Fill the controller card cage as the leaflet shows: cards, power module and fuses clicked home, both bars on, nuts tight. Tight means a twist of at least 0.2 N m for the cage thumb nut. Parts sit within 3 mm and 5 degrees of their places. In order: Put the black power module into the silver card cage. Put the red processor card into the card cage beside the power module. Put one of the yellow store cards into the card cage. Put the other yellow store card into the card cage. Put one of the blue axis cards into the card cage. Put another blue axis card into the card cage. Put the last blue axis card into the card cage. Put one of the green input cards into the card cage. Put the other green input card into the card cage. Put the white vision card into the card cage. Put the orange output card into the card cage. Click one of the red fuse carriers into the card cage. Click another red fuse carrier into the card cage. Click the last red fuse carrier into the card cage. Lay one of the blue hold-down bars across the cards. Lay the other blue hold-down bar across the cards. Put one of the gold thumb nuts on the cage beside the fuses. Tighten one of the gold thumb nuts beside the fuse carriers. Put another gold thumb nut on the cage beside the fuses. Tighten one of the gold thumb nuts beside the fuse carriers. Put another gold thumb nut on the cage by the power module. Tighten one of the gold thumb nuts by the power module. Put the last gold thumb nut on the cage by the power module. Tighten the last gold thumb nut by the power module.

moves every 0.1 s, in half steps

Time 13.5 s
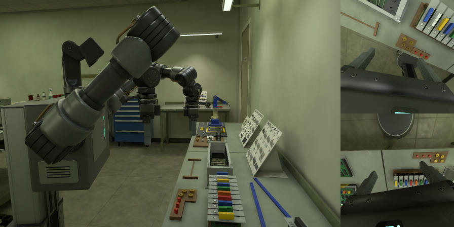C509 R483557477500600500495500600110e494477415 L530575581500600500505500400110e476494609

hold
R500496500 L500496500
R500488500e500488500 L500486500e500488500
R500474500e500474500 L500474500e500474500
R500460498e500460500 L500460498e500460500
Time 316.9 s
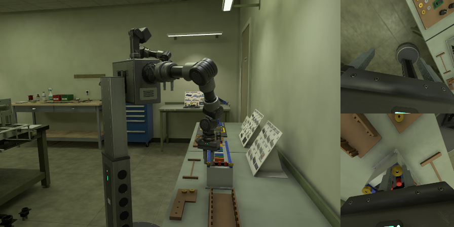C509 R551620587500600500422500563026e540498553 L497535823500600500554500416110e436452820

R502500498498622500500
R502500498500622500500
R502500500500620500500
R502500500500620500500
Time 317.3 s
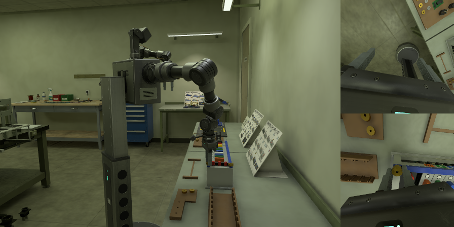C509 R552620587500600500494500600026e540499553 L497535823500600500554500416110e436452820

R502500500500612500500
R500500500500576500500
hold
hold
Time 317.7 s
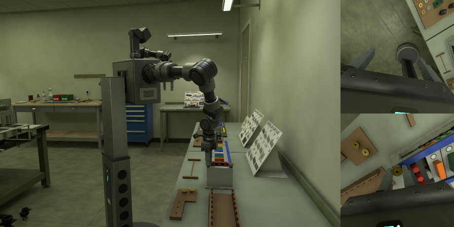C509 R552620587500600500546500589026e540499553 L497535823500600500554500416110e436452820

hold
R500500500500500500510
R500500500500500500508
hold
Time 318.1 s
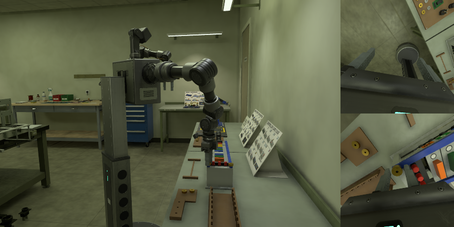C509 R552620587500600500546500589036e540499553 L497535823500600500554500416110e436452820

hold
R500500500500492500500
R500498500500454500500
R500498500500412498500
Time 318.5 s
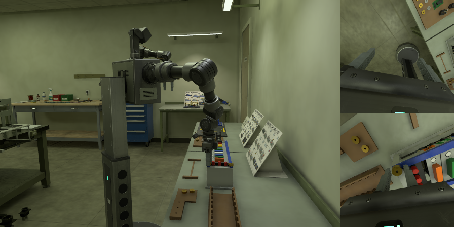C509 R552620587500600500528500596034e540499553 L497535823500600500554500416110e436452820

R500500500500386498500
R498500500500382500500
R500500500500380500500
R500500500500380500500
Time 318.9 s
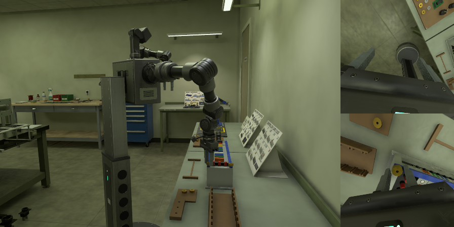C509 R552620587500600500449500586034e540498553 L497535823500600500554500416110e436452820

R500500500500380500500
R498500500500382500500
R498500500500380500500
R500500500500380498500
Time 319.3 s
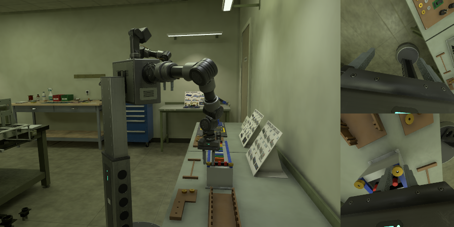C509 R552620587500600500402500522034e541498553 L497535823500600500554500416110e436452820

R500500500500380498500
R500500500500380500500
R500498500500378500500
R500500500500380500500
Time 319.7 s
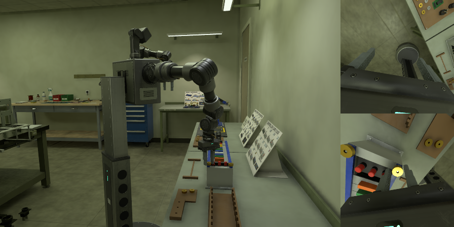C509 R552620587500600500418500443034e541498554 L497535823500600500554500416110e436452820

R500500500500380498500
R500500500500382500500
R500498500500380500500
R500500500500380500500
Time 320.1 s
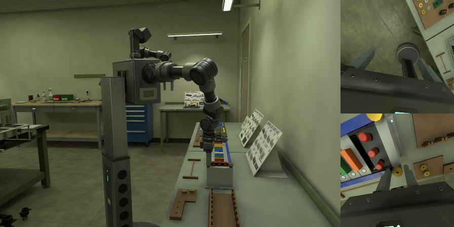C509 R552620587500600500486500401034e541498554 L497535823500600500554500416110e436452820

R500500500500380500500
R500500500500380500500
R500500500500380500500
R498500500502380500500
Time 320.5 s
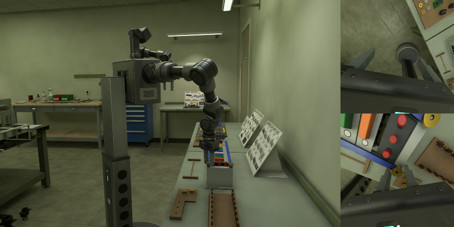C509 R552620587500600500563500422034e541499554 L497535823500600500554500416110e436452820

R498500500502380500500
R500500498500380500500
R500500500500380498500
R500500500500380500500
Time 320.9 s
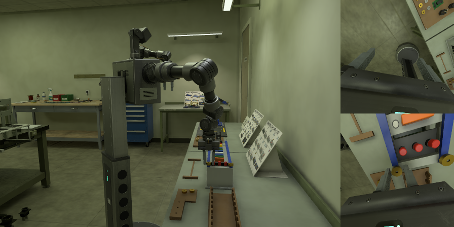C509 R552620587500600500600500493034e541498554 L497535823500600500554500416110e436452820

R500498500500380500500
R500498500500388500500
R500500500500426500500
R500500500500468500500
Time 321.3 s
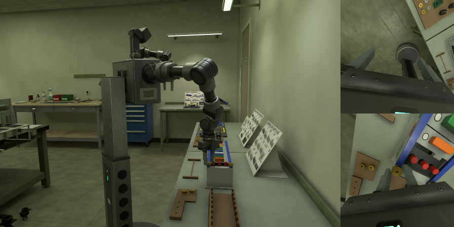C509 R552620587500600500585500553034e541498554 L497535823500600500554500416110e436452820

hold
R500500500500500500466
hold
hold
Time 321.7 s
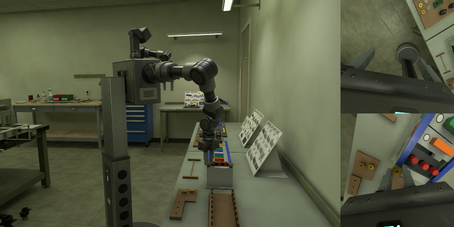C509 R552620587500600500584500554026e541498554 L497535823500600500554500416110e436452820

hold
R500500500500508500500
R500500500500546500500
R500500500500588500500
R500500500500614500500
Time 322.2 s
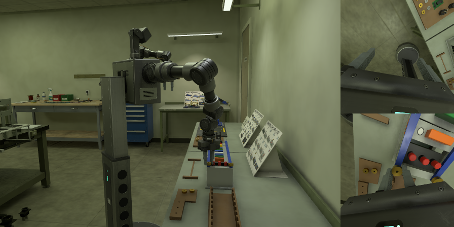C509 R551620587500600500596500528026e541498554 L497535823500600500554500416110e436452820

R500500502500620500500
R502500502500620500500
R502500502500620500500
R502500500500620500500
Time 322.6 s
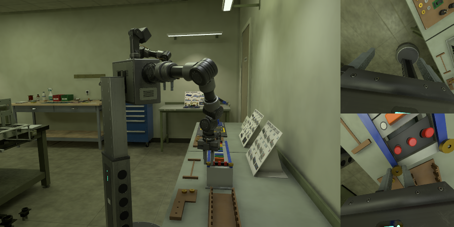C509 R551620587500600500586500449026e541498554 L497535822500600500554500416110e436452820

R502500500500620500500
R502500500500620500500
R502500500500620500500
R504500500500620500500
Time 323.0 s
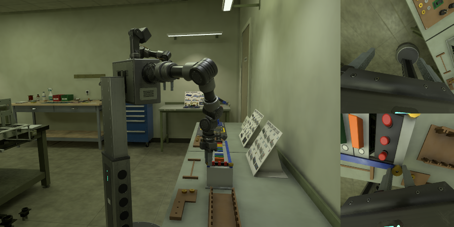C509 R551620587500600500520500402026e541498554 L497535823500600500554500416110e436452820

R504500500500620500500
R504500500500620500500
R504500500500620500500
R504500498498620500500
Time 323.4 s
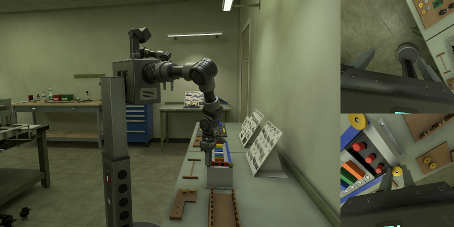C509 R551620587500600500442500419026e541498554 L497535823500600500554500416110e436452820

R504500498498618500500
R502500498498620500500
R502500498500620500500
R502500498500622500500
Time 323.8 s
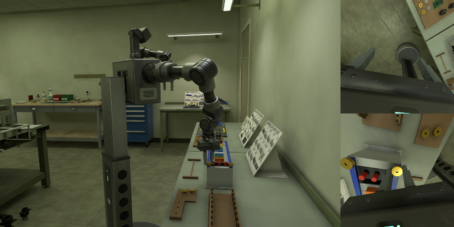C509 R551620588500600500401500487026e541499554 L497535823500600500554500416110e436452820

R502500498500620500500
R502500498498620500500
R502500498500620500500
R502500498500620500500
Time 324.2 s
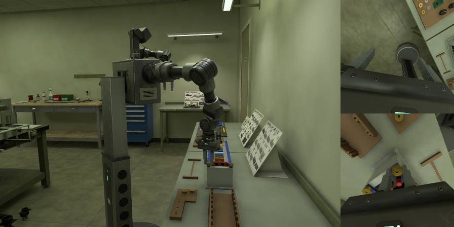C509 R552620587500600500423500564026e541499554 L497535823500600500554500416110e436452820

R500500498500620500500
R500500498500620502500
R500500498500620502500
R500500500500620500500
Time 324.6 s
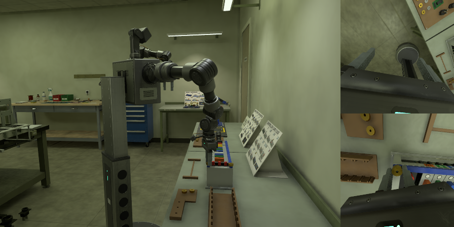C509 R552620587500600500494500600026e540499553 L497535823500600500554500416110e436452820

R500500500500614500500
R500500500500574500500
R500500500500532500500
hold
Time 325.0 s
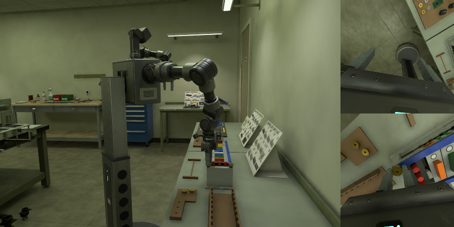C509 R552620587500600500546500589026e540499553 L497535823500600500554500416110e436452820

hold
R500500500500500500510
R500500500500500500508
hold
hold
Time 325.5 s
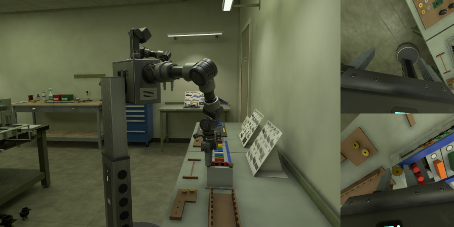C509 R552620587500600500546500589034e540499553 L497535823500600500554500416110e436452820

R500500500500494500500
R500500500500456500500
R500500500500416500500
R498500500500392500500
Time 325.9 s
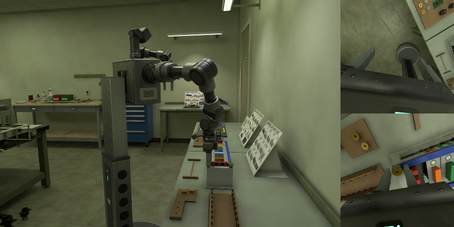C509 R552620587500600500520500598034e540499553 L497535823500600500554500416110e436452820

R498500500500388500500
R500498500500386500500
R500498500500384500500
R500500500500384500500
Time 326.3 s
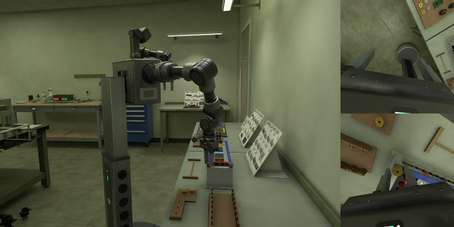C509 R552620587500600500445500584034e541499553 L497535823500600500554500416110e436452820

R500500500500386500500
R500500500500386500500
R500500500500386500500
R500500500500386500500
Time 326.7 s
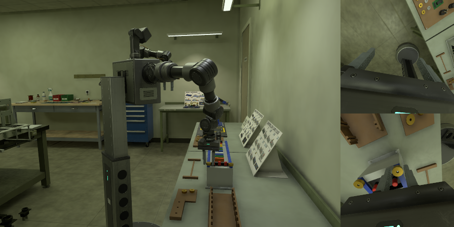C509 R552620587500600500402500521034e541499554 L497535823500600500554500416110e436452820

R500500500500386500500
R500500500500386500500
R500500500500386500500
R500500500500386500500
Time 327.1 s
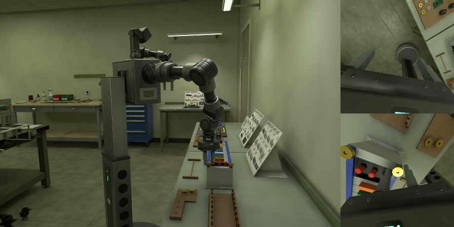C509 R552620587500600500416500445034e541499554 L497535823500600500554500416110e436452820

R500500500502386500500
R500500500502386500500
R500498500500386498500
R500498500500386498500
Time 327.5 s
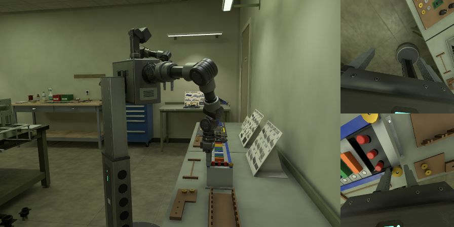C509 R552620587500600500479500402034e541499554 L497535823500600500554500416110e436452820

R500500500500386500500
R500500500500384500500
R498500500500386500500
R498500500500386500500
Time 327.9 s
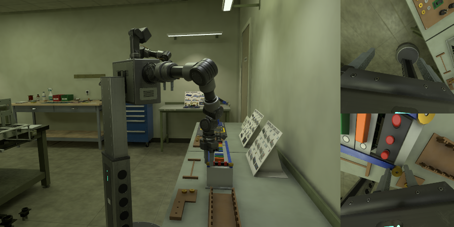C509 R552620587500600500555500416034e541499554 L497535823500600500554500416110e436452820

R500500500500392500500
R500500500500428500500
hold
hold
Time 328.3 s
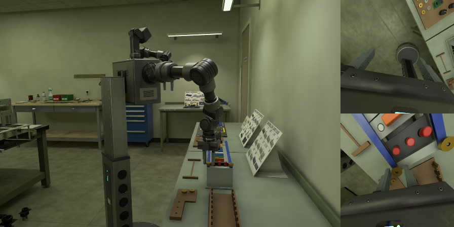C509 R552620587500600500589500454034e541499554 L497535823500600500554500416110e436452820

R500500500500500500466
hold
hold
hold
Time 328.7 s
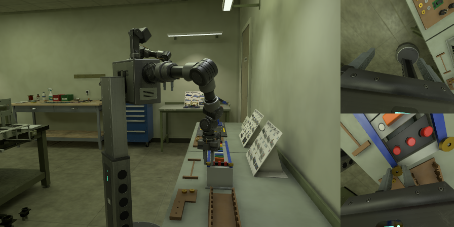C509 R551620587500600500589500454026e541499554 L497535823500600500554500416110e436452820

R502498500500508500500
R502498500500544500500
R502498500500584500500
R502498500500610500500
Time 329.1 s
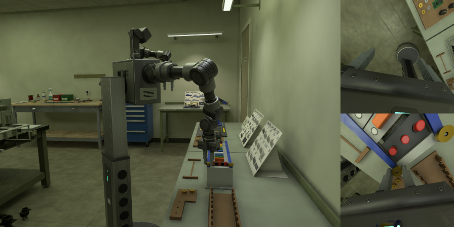C509 R551620587500600500573500432026e541499554 L497535823500600500554500416110e436452820

R502498500500614500500
R502498500500614500500
R502498500500616500500
R502498500500616500500
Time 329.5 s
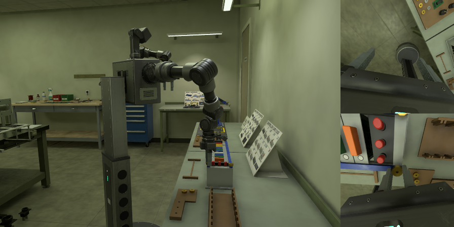C509 R551620587500600500504500400026e541499554 L497535823500600500554500416110e436452820

R502498500500616500500
R502498500500616500500
R502498500500616500500
R502498500500616500500
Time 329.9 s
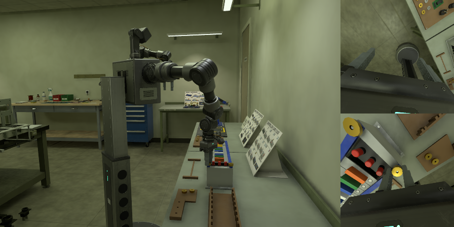C509 R551620587500600500432500427026e541499554 L497535823500600500554500416110e436452820

R502498500500616500500
R502498500500616500500
R502498500500616500500
R502498500500618500500
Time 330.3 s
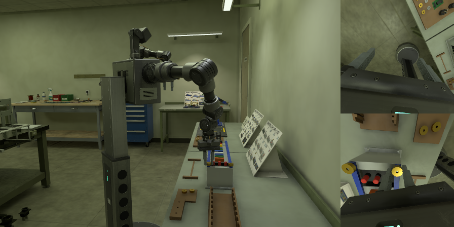C509 R551620587500600500400500496026e541499554 L497535823500600500554500416110e436452820

R502498500500616500500
R502500500500616502500
R502500500500616502500
R502500500500616500500
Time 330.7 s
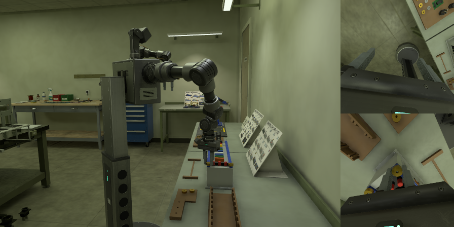C509 R551620587500600500426500568026e541499554 L497535823500600500554500416110e436452820

R500500500500474500500
hold
hold
hold
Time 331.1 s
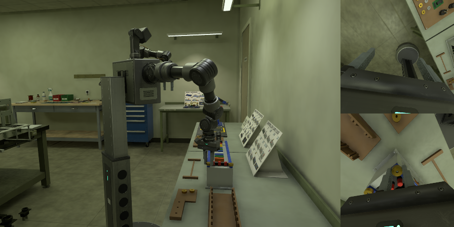C509 R551620587500600500419500559026e541499554 L497535823500600500554500416110e436452820

hold
R500500500500520500500
R500500500500540500500
R500500500500552500500
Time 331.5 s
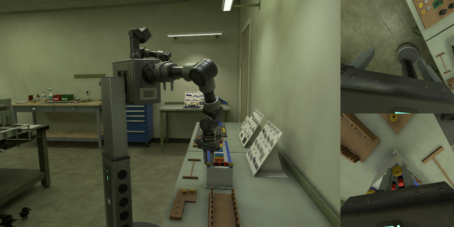C509 R551620587500600500427500569026e541499554 L497535823500600500554500416110e436452820

R500500500500548500500
R500500500500532500500
hold
hold
